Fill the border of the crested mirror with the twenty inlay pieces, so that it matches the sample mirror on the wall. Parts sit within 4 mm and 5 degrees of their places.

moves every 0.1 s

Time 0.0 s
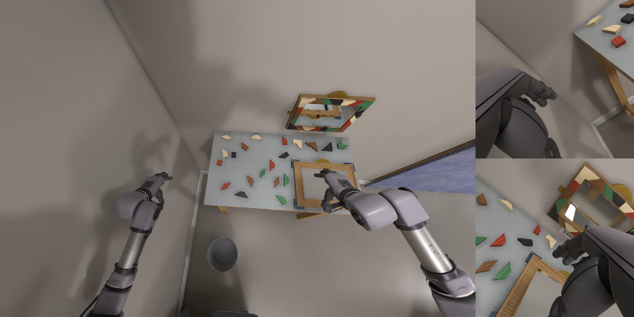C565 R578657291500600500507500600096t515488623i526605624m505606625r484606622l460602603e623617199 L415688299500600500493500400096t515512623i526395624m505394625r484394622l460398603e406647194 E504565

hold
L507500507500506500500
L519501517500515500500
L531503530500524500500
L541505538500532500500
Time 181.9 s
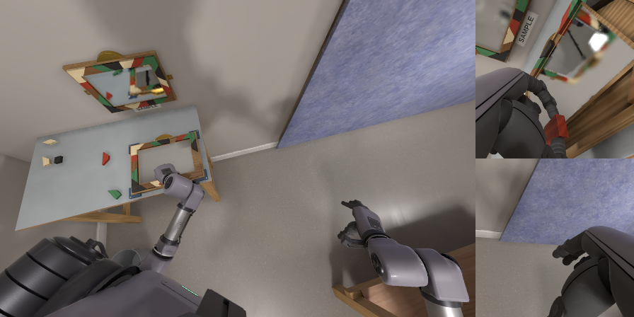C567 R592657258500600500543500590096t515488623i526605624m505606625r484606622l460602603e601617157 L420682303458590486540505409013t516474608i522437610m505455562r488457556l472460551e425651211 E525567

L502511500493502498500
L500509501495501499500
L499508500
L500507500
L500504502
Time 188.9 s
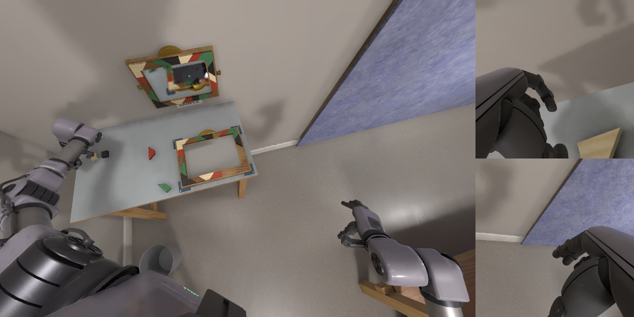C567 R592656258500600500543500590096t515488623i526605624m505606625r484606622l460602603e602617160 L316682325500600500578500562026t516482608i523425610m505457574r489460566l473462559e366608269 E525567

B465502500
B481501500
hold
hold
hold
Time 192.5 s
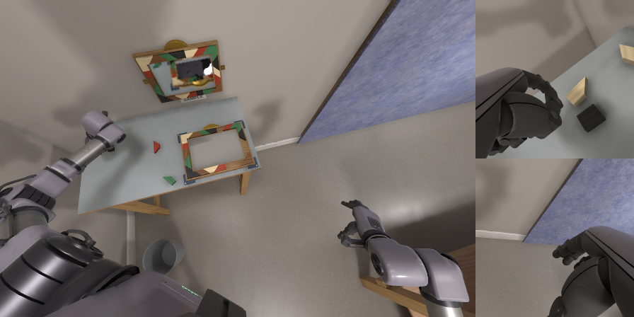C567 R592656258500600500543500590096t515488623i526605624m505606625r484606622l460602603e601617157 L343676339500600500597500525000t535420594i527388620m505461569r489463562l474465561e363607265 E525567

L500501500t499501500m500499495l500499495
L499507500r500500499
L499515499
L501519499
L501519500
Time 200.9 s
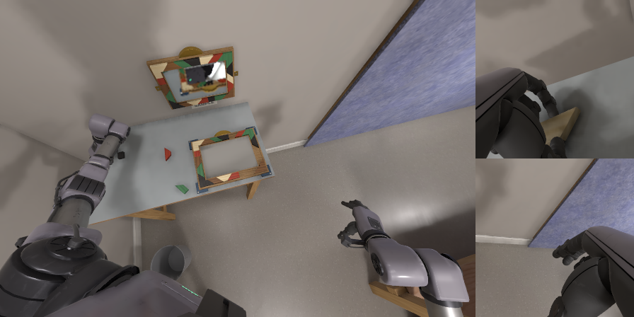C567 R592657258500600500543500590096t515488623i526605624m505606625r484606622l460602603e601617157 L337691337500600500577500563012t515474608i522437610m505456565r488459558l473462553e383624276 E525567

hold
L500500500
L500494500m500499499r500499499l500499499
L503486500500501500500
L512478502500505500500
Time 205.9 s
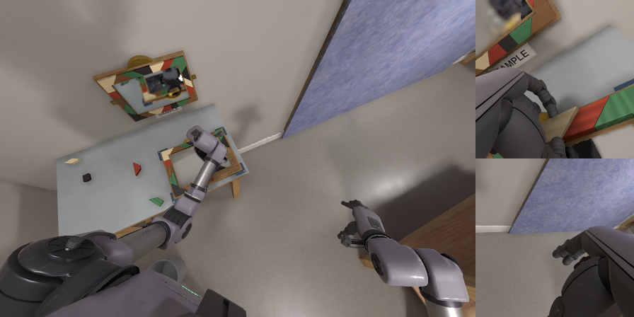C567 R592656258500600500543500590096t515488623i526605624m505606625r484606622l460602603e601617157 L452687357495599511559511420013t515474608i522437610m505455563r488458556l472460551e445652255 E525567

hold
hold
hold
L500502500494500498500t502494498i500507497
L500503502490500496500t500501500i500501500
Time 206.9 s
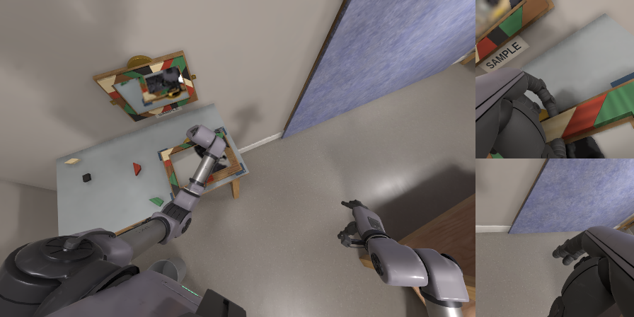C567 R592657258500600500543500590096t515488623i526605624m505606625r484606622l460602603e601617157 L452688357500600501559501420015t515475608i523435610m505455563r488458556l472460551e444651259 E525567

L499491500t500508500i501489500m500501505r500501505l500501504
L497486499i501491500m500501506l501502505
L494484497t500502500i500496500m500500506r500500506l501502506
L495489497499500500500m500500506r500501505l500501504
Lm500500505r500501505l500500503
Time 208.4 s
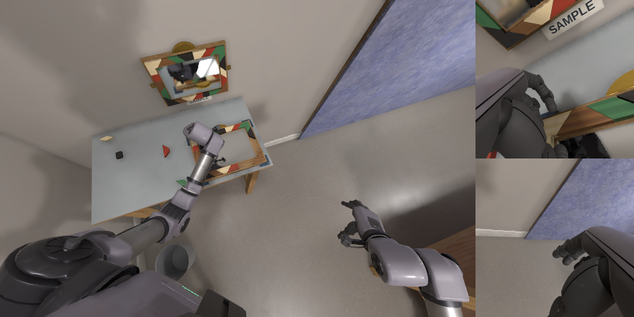C567 R592656259500600500543500590096t515488623i526605624m505606625r484606622l460602603e601617157 L450681356500600500559500420026t515482609i523425610m505456574r489460566l473462559e443651259 E525567

B460517527
B473512519
L504499503 B488506509
hold
hold
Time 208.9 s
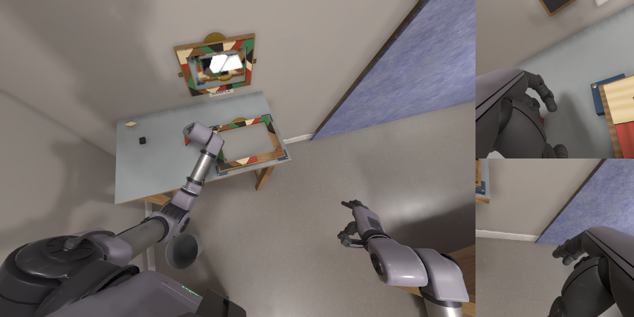C567 R592657258500600500543500590096t515488623i526605624m505606625r484606622l460602603e601617157 L450681356500600500559500420026t515482609i523425610m505456574r489460566l473462559e443651259 E525567

hold
hold
hold
hold
L485497501500509500500
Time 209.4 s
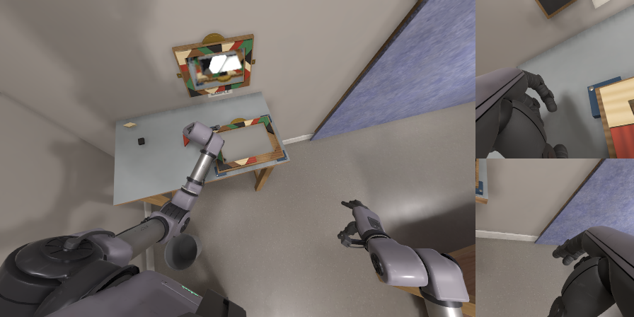C567 R592656258500600500543500590096t515488623i526605624m505606625r484606622l460602603e601617157 L450681356500600500559500420026t515482609i523425610m505456574r489460566l473462559e443651259 E525567

L468495502500519500500
L450492502500528500500
L443491503500534500500
L441491503500536500500
L442493502500536499500
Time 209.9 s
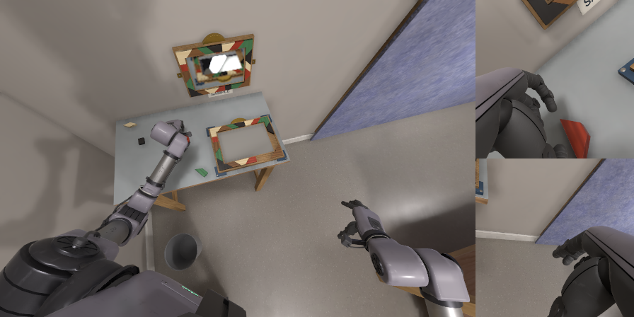C567 R592656258500600500543500590096t515488623i526605624m505606625r484606622l460602603e601617157 L426678358499600500513500401026t515482609i523425610m505456574r489460566l473462559e401645258 E525567

L441496502500537499500
L441498502500537499500
L446499502500533499500
L455501502500527498500
L460503502500525499500
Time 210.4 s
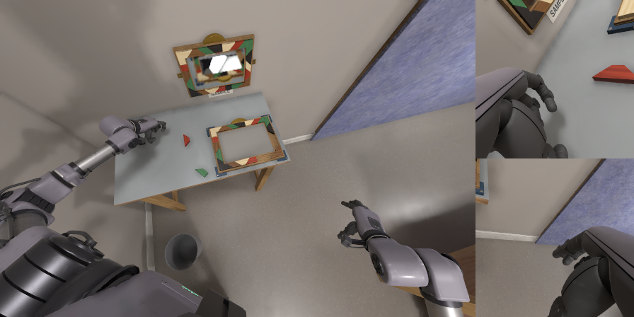C567 R592657258500600500543500590096t515488623i526605624m505606625r484606622l460602603e601617157 L398678358499600500453500412026t515482609i523425610m505456574r489460566l473462559e362606263 E525567

L458504503500524500500
L459504503500523500500
L461504502499524499500
L463505501499524499500
L466506501500523500500
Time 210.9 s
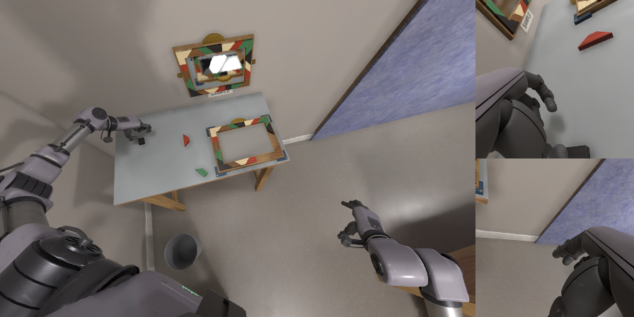C567 R592657258500600500543500590096t515488623i526605624m505606625r484606622l460602603e601617157 L376680360500600500420500440026t515482609i523425610m505456574r489460566l473462559e365604272 E525567

L479505499500516500500
hold
L499502499
hold
hold
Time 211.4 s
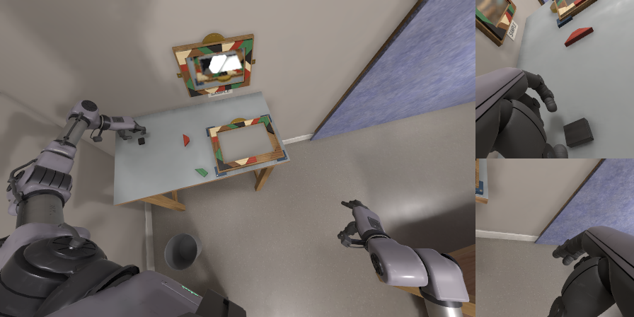C567 R592656258500600500543500590096t515488623i526605624m505606625r484606622l460602603e601617157 L371681360500600500413500451026t515482609i523425610m505456574r489460566l473462559e370608278 E525567

hold
hold
L503508496t501496500i500503500
L505516493t500494500i499505500
L505519493i499505500
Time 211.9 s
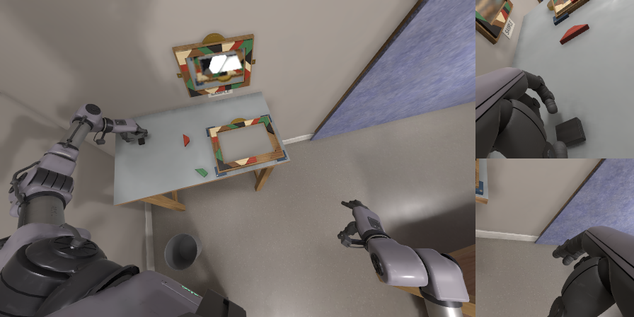C567 R592656258500600500543500590096t515488623i526605624m505606625r484606622l460602603e601617157 L372685358500600500413500451020t515478609i523429610m505456574r489460566l473462559e371609277 E525567

L503518496i500505500
L501513499i499505500
L500508500t500499500i499505500
L500505500t500498500i499506500
L500503500t500497500i499506500
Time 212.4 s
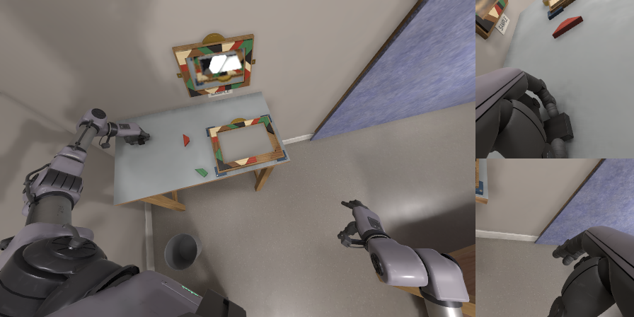C567 R592656258500600500543500590096t515488623i526605624m505606625r484606622l460602603e601617157 L373691357500600500413500451014t515475609i522436610m505456574r489460566l473462559e374613277 E525567

Lt501499499i500502499
Lt501494497i500505496m500500498r500500498l500500499
Lt501490496i499509494m500500497r500500497l500500497
Lt501489496i499510494m500500497
Lt501488496i499512494m500500497r500500497
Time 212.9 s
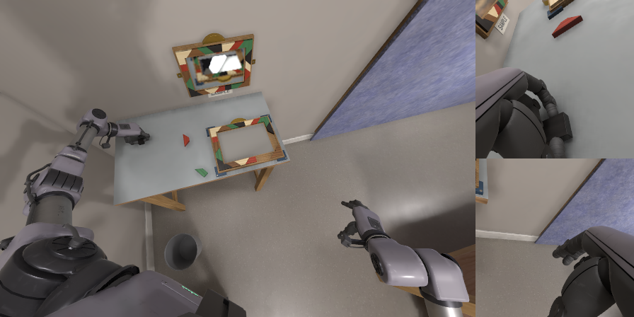C567 R592656258500600500543500590096t515488623i526605624m505606625r484606622l460602603e601617157 L373691357500600500413500451012t515474608i522437609m505456571r489460563l473462556e374613277 E525567

Lm500500497r500500497l500500498
L500500501m500500497l500500498
Lt502489496m500500497r500500497l500500498
Lm500500497l500499498
hold
Lm500500497r500499498l500499498
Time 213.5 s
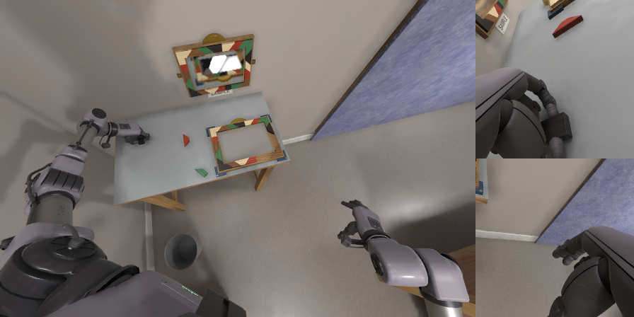C567 R592656258500600500543500590096t515488623i526605624m505606625r484606622l460602603e601617157 L373691358500600500413500451012t514474608i522437610m505456566r489460559l473461553e374613278 E525567

hold
L500496500
L500489500m500499498r500499499l500499499
L505482500
L516477498500499500500
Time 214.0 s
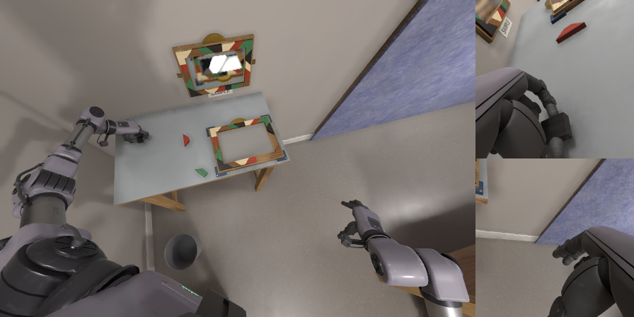C567 R592656258500600500543500590096t515488623i526605624m505606625r484606622l460602603e601617157 L374686358500600500413500451013t514474608i522437610m505455563r488458556l472460551e371610276 E525567

L534477495500498500500
L552482491500497500500
L562489489500497499500
L567493488
L565495489500500499500
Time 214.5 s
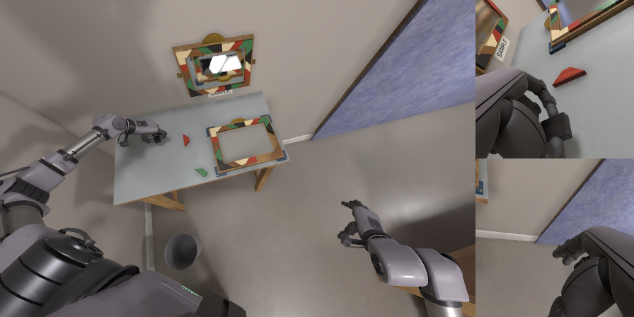C567 R592657258500600500543500590096t515488623i526605624m505606625r484606622l460602603e601617157 L403678352499600500415499448013t514474608i522437610m505455562r488458556l472460551e362603268 E525567

L564495489500502499500
L566495489500505499500
L564496490500507499500
L565497490500510499500
L564499489500513500500
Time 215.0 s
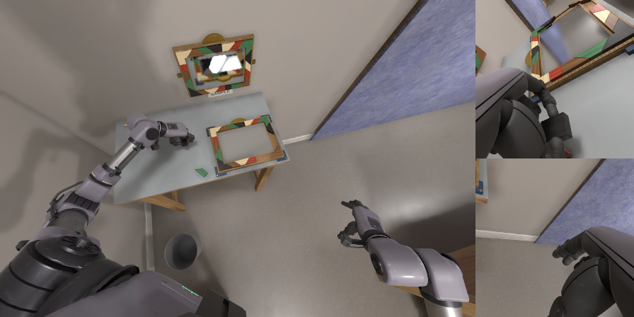C567 R592657258500600500543500590096t515488623i526605624m505606625r484606622l460602603e601617157 L438676347500600500409500459013t514474608i522437610m505455562r488458556l472460551e378627265 E525567

L565500489500517500500
L566500489500521500500
L565500490500524500500
L566501489500527500500
L566503489500530500500
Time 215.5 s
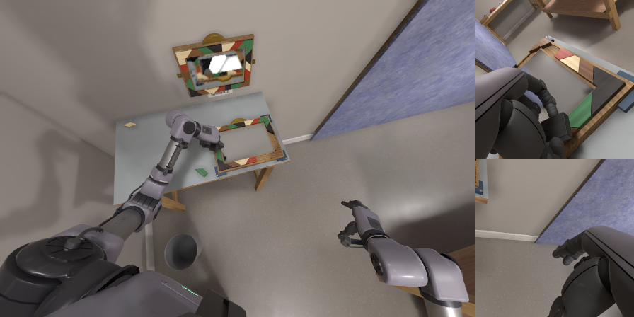C567 R592656258500600500543500590096t515488623i526605624m505606625r484606622l460602603e600617157 L473677340501600500400501500013t514474608i522437610m505455562r488458556l472460551e418646269 E525567

L564504489500532500500
L565504488500535500500
L565504488500538500500
L565505488500540500500
L564505489501541500500
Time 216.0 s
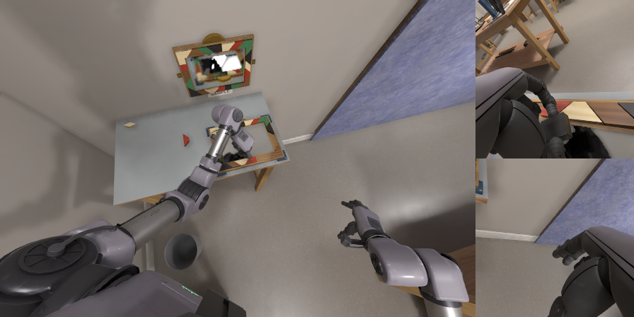C567 R592657258500600500543500590096t515488623i526605624m505606625r484606622l460602603e600617157 L504680335501600500418501558013t514474608i522437610m505455562r488458556l472460551e460639277 E525567

L559505489501538500500
L550504490500533500500t503489497i499513494r500499499
L531503493500522501500
L513501497
L502501499501502500500
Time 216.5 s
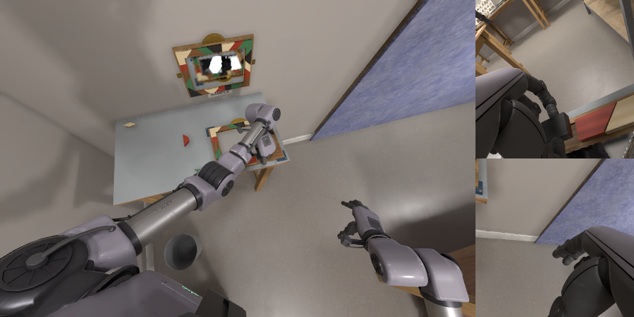C567 R592656258500600500543500590096t515488623i526605624m505606625r484606622l460602603e600617157 L525681330500600500455500590013t515474608i522437610m505455562r488457556l472460551e481621285 E525567

hold
hold
L502505501503501501500
L502509501507502502500
L502510500507502501500
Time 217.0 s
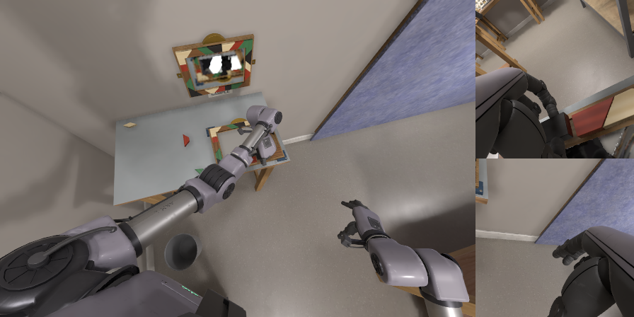C567 R592656258500600500543500590096t515488623i526605624m505606625r484606622l460602603e601617157 L526684331499600507457494590013t515474608i522437610m505455562r488457555l472460551e482622283 E525567

L501509499505501501500
L500508500503500501500
L500507500
L500505498
L499502496
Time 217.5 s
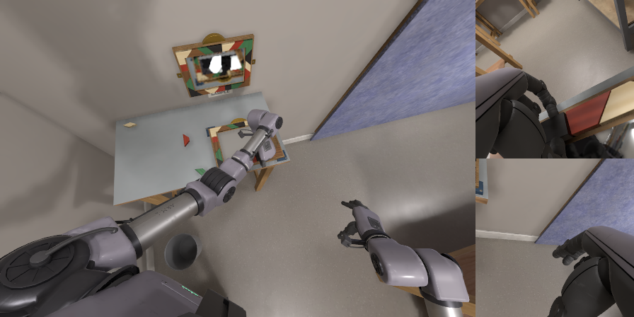C567 R592656258500600500543500590096t515488623i526605624m505606625r484606622l460602603e601617157 L526687330498599510458490590013t515474608i522437610m505455562r488457555l472460551e483623281 E525567

L500501497499500500500
hold
hold
hold
hold
L499501500495500498500t501491497i499509495
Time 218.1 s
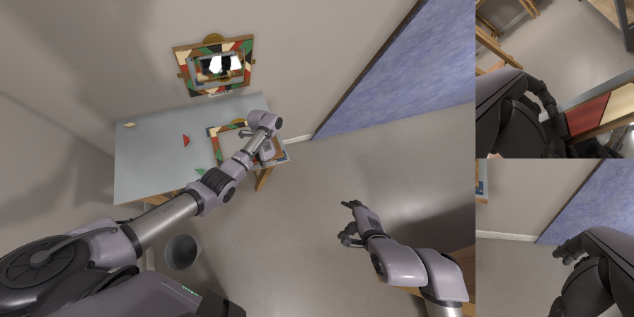C567 R592657258500600500543500590096t515488623i526605624m505606625r484606622l460602603e601617157 L526687330498600509458491590013t515474609i522438610m505455562r488457555l472460551e483623281 E525567

L499502502490500497500t501497499i500503499
L499502502492500498500t500501500i500499500
hold
Li500499500
L499499499t500502500
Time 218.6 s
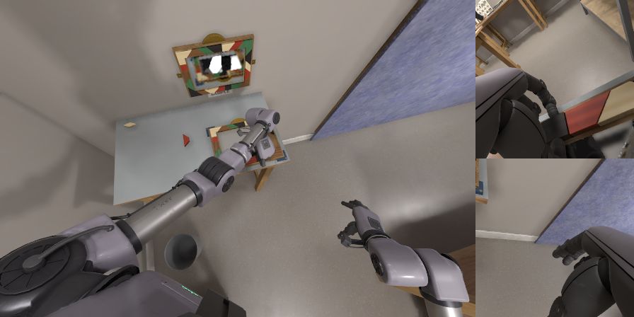C567 R592657258500600500543500590096t515488623i526605624m505606625r484606622l460602603e601617157 L526688330501600500458501591015t515475609i522436610m505455562r488457555l472460551e482618287 E525567

L499496499t500504500i500497500
L500491500t501507500i501491500m500501503r500501503l500501502
L504486502t500508500i501490500m500501506r500503506l500501504
L507484502t500504500m500500507r500502507l500501504
L506489502t500499500m500500506r500502506l500501505
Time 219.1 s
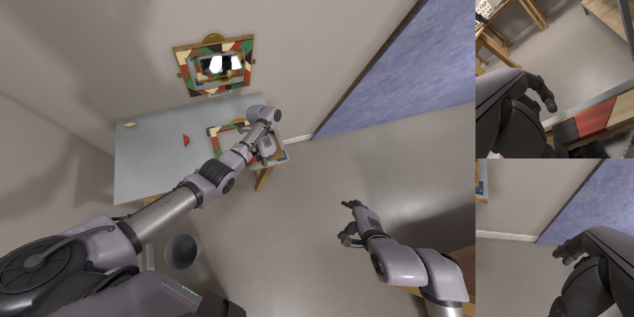C567 R592656258500600500543500590096t515488623i526605624m505606625r484606622l460602603e601617157 L527682331501600500457501590028t515484609i523426610m505456568r489459561l473461555e482618286 E525567

Lt500498500m500500506r500500504l500501504
L500499500r500500503l500501503
Lr500500502
L498500499501498500500m500500501l500500501
L489499498501490500500
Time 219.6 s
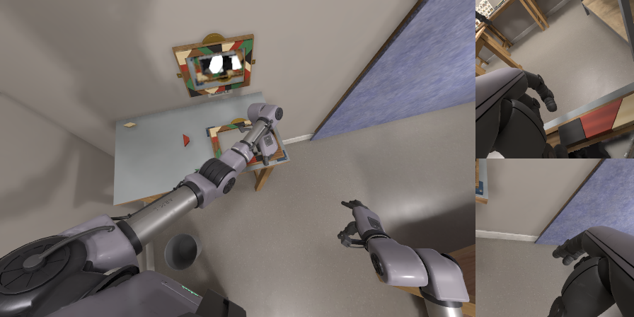C567 R592656258500600500543500590096t515488623i526605624m505606625r484606622l460602603e601617157 L527681331501600500457500590027t515482609i523425610m505456574r489460566l473462559e482619286 E525567

L478497495500481500500
L467495493499473501500
L460494493499467501500
L455494492500462500500
L452494491500460500500
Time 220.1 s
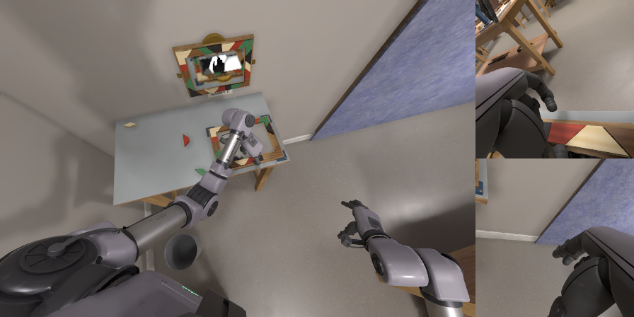C567 R592656258500600500543500590096t515488623i526605624m505606625r484606622l460602603e601617157 L510678328500600501418499557027t515482609i523425610m505456574r489460566l473462559e466641270 E525567

L451496490499459500500
L451497490499458500500
L451499490500459500500
L450501491500458500500
L450504491500458500500
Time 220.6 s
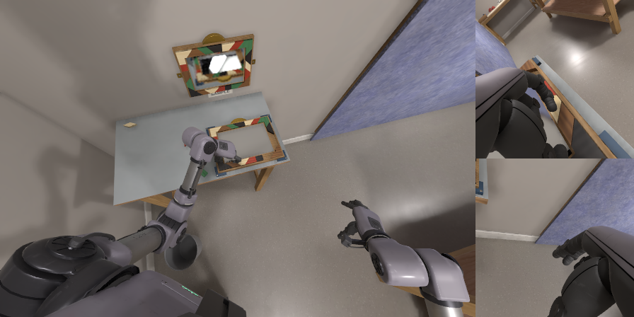C567 R592656258500600500543500590096t515488623i526605624m505606625r484606622l460602603e601617157 L484677323499600500401499485027t515482609i523425610m505456574r489460566l473462559e437654249 E525567

L450505490500458499500
L450506489500458499500
L450507489500459500500
L456508491500463501500
L464507493501469501500
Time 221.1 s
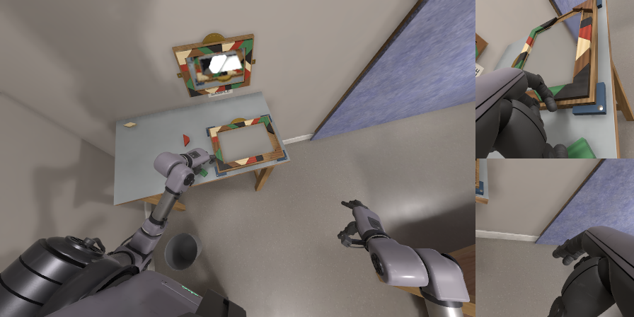C567 R592657258500600500543500590096t515488623i526605624m505606625r484606622l460602603e601617157 L459680317500600499437500422027t515482609i523425610m505456574r489460566l473462559e413652227 E525567

L476505496501479500500
L490502498
L497501500500498501500
hold
Lt500499500i500501500
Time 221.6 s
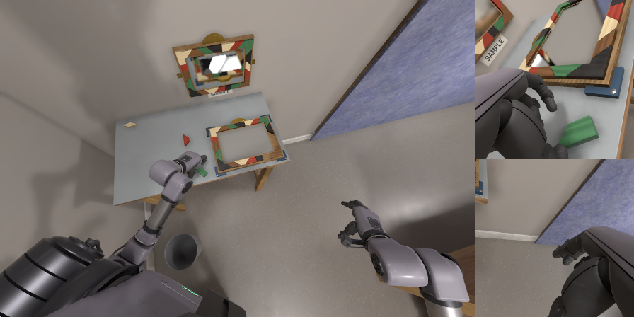C567 R592656258500600500543500590096t515488623i526605624m505606625r484606622l460602603e601617157 L452681316500600500453500412027t515482609i523425610m505456574r489460566l473462559e410651222 E525567

L503505499t500495500i499504500
L508514498t500494500i499506500
L509518497i499506500
L505518498i499506500
L501515499i499506500
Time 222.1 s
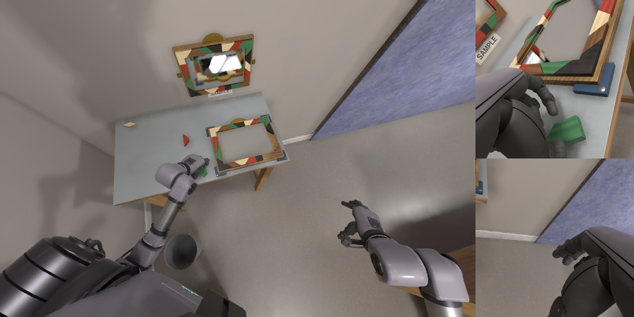C567 R592656258500600500543500590096t515488623i526605624m505606625r484606622l460602603e600617157 L455687315500600500453500412018t515477609i523431610m505456574r489460566l473462559e416652219 E525567

L500511500t500499500i499506500
L500506500t500498499i499506499
L500503500t500501499i500501499
L500502499t501496498i500505497m500500499r500500499l500500499
Lt501491497i499508495m500500497r500500497l500500497
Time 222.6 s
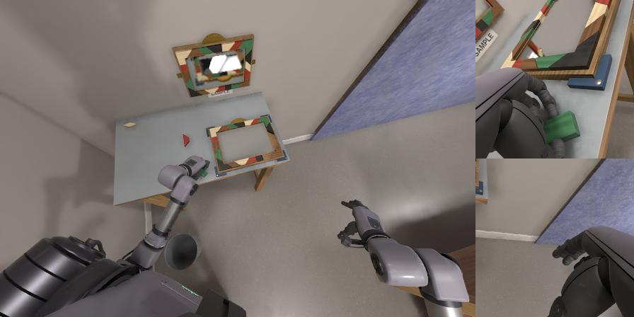C567 R592656258500600500543500590096t515488623i526605624m505606625r484606622l460602603e601617157 L455691315500600500453500412014t515476608i522437609m505456574r489460566l473462559e417652218 E525567

Lt501489497i499511495
Lm500500497r500500497
Lt501489497i499512495m500500497r500500497l500500498
L500496500m500500497l500500498
L500490500i499513494m500500497r500500497l500500498
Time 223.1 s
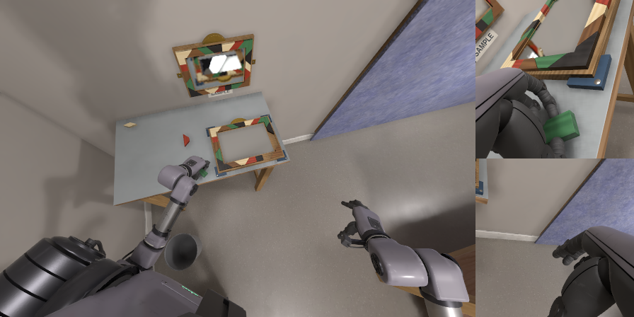C567 R592657258500600500543500590096t515488623i526605624m505606625r484606622l460602603e601617157 L455691315500600500453500412012t515474608i522437610m505456569r489460561l473462556e417652218 E525567

L507481503500505500500m500500497r500499497l500499498
L517475505500513500500
L533475510500525500500m500500497r500499498l500499498
L547480513500537500500
L556486516499544500500m500499497r500499498l500499498
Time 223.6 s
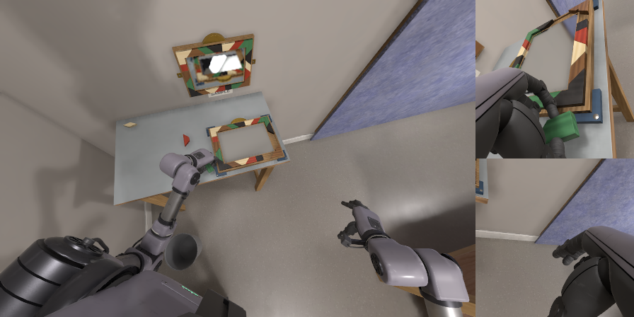C567 R592657258500600500543500590096t515488623i526605624m505606625r484606622l460602603e601617157 L467680318499600500426500433012t514474608i522437610m505456565r488459557l473461552e425654230 E525567

L559490516499546500500
L560494516499547499500
L560497515499547499500
L559500515500547499500
L559502515500547499500
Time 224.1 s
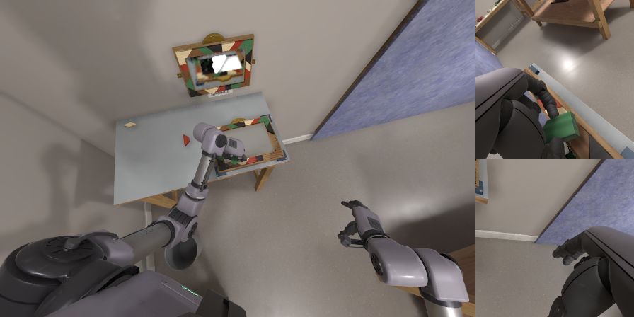C567 R592657258500600500543500590096t515488623i526605624m505606625r484606622l460602603e601617157 L498677326499600500401499511013t514474608i522438610m505455563r488458556l472460551e453650258 E525567

L554504513500543500500
L549505512500538500500
L545507510500536500500
L538507509500531500500
L531506507500525500500
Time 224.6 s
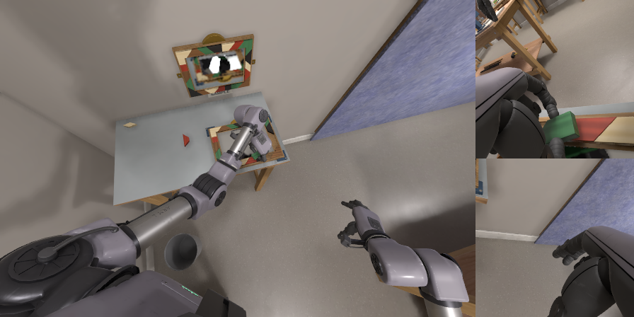C567 R592656258500600500543500590096t515488623i526605624m505606625r484606622l460602603e600617157 L524680332499600500431500573013t514474608i522437610m505455563r488458556l472460551e477628281 E525567

L519504504500516500500
hold
Lt503489496r500499500
L499501499
hold
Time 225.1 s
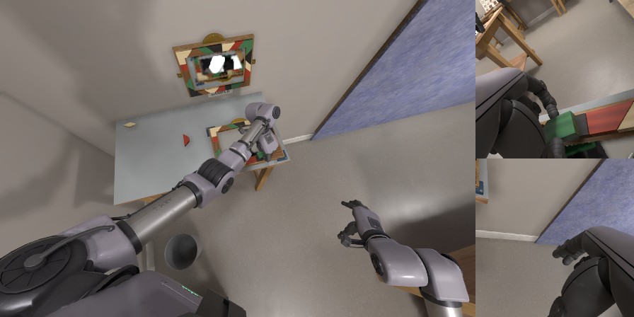C567 R592657258500600500543500590096t515488623i526605624m505606625r484606622l460602603e601617157 L529681333499600500442500582013t515474609i522437610m505455563r488457556l472460551e482619287 E525567

B501506491
B502518475
B503530458
B503537449
B503537450
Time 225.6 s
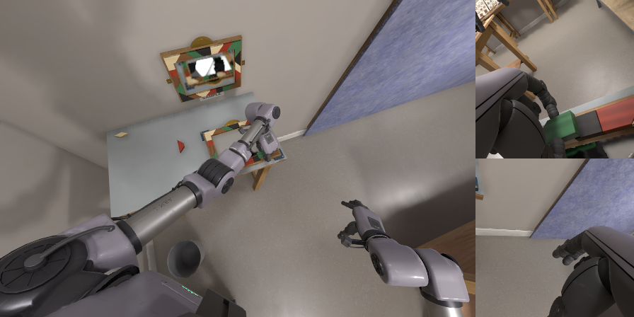C567 R592656258500600500543500590096t515488623i526605624m505606625r484606622l460602603e601617157 L529681333499600500442500582013t515474609i522437610m505455563r488457556l472460551e482619287 E525567

B502528461
B501514480
hold
hold
hold
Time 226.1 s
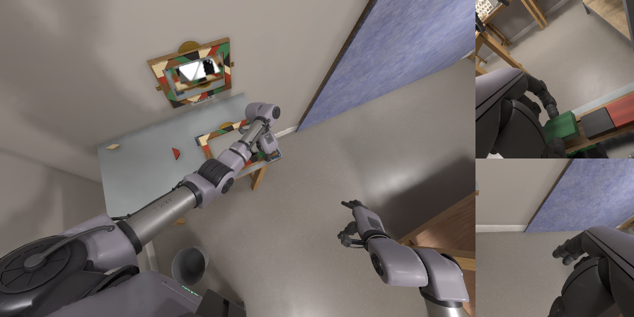C567 R592656258500600500543500590096t515488623i526605624m505606625r484606622l460602603e601617157 L529681333499600500442500582013t515474609i522437610m505455563r488457556l472460551e481619287 E525567

hold
hold
hold
L500504500503500501500
L499508501505500502500
L500510500505500502500
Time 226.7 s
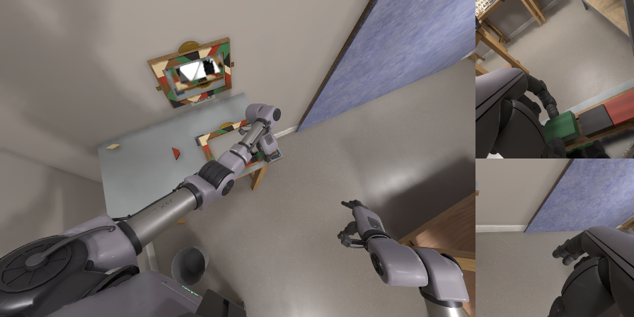C567 R592656258500600500543500590096t515488623i526605624m505606625r484606622l460602603e601617157 L528682334499600503442497581013t515474609i522437610m505455563r488457556l472460551e482620285 E525567

L501509500505500502500
L501508499
L500507499
L500505498
L501502497
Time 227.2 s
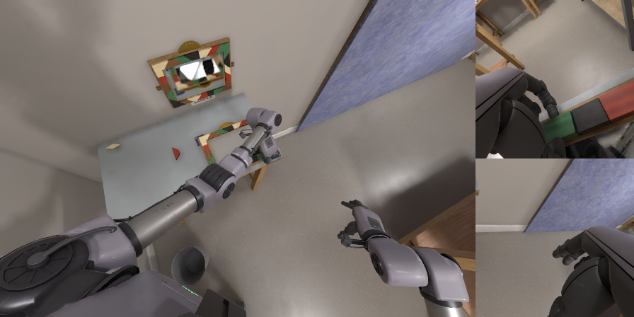C567 R592656258500600500543500590096t515488623i526605624m505606625r484606622l460602603e601617157 L528687333496600508442491581013t515474609i522437610m505455563r488457556l472460551e482621283 E525567

hold
hold
L501500498499500500500
L500501499496500499500t501494498i499507497
L500503500492500496500t500499500i500501500
